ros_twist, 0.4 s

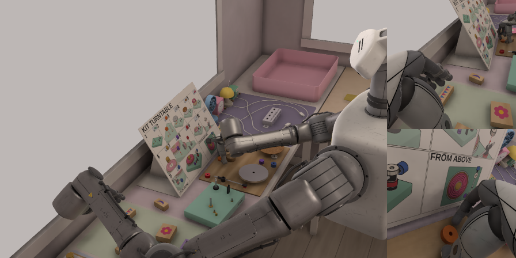R 706 -275 11, 0 0 -100, 73 -69 0, 20, tips 16 26 122, 17 76 124, 7 47 80, -11 43 71. L 676 313 166, -29 -42 -86, -74 67 -7, 104, tips 9 10 133, 25 -112 135, 7 -113 135, -11 -113 131. Base. Camera -202 1037 1114, 53 -67 -51, -80 -60 -5

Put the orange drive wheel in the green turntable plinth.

right_twist: {linear: {x: -0.001, y: 0.000, z: -0.007}, angular: {x: 0.00, y: 0.00, z: 0.00}}
right_gripper: {position: 0.014}
right_thumb: {thumb_x: 0.003, thumb_y: 0.013, thumb_z: 0.000}
right_index: {index_x: 0.003, index_y: -0.010, index_z: -0.001}
right_middle: {middle_x: 0.000, middle_y: 0.000, middle_z: 0.000}
right_ring: {ring_x: 0.000, ring_y: 0.000, ring_z: 0.000}
left_twist: {linear: {x: 0.000, y: 0.000, z: 0.000}, angular: {x: 0.00, y: 0.00, z: 0.00}}
left_gripper: {position: 0.104}
left_thumb: {thumb_x: 0.000, thumb_y: 0.000, thumb_z: 0.000}
left_index: {index_x: 0.000, index_y: 0.000, index_z: 0.000}
left_middle: {middle_x: 0.000, middle_y: 0.000, middle_z: 0.000}
left_ring: {ring_x: 0.000, ring_y: 0.000, ring_z: 0.000}
cmd_vel: {linear: {x: 0.000, y: 0.000}, angular: {z: 0.000}}
